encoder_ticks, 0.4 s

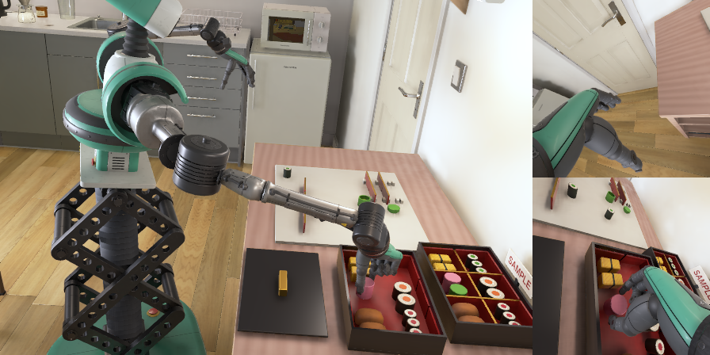R joints 74 82 -78 54 129 -67 -74, 452 -611 43, -3 1 -100, 81 58 -2, 26, tips 15 19 125, 15 75 126, 6 44 71, -10 41 62, -22 40 56. L joints 65 96 -42 132 75 -75 50, 423 338 211, 0 0 -100, -98 -18 0, 96, tips 15 12 123, 21 -106 124, 4 -106 125, -13 -107 122, -28 -104 102. Torso joints 251. Base. Camera -73 -1354 689, 32 85 -43, 95 -32 7
2890,2979,1157,2664,3520,1283,1207,26,15,19,125,15,75,126,6,44,71,-10,41,62,-22,40,56,2785,3135,1569,3550,2899,1190,2620,96,15,12,123,21,-106,124,4,-106,125,-13,-107,122,-28,-104,102,251,0,0,2048

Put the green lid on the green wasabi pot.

2927,3001,1181,2760,3445,1310,1345,25,15,18,125,15,76,126,6,43,75,-10,41,65,-22,40,58,2785,3135,1569,3549,2899,1191,2619,96,15,12,123,21,-106,124,4,-106,125,-13,-107,122,-28,-104,102,251,0,0,2048
